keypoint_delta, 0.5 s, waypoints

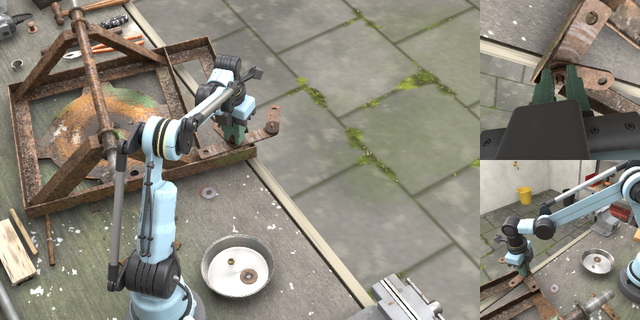R -82 1218 1104, 0 100 0, -87 0 50, 18. Camera 1299, -4 76 64, 100 6 0

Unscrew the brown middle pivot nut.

R499501500513500491489500505
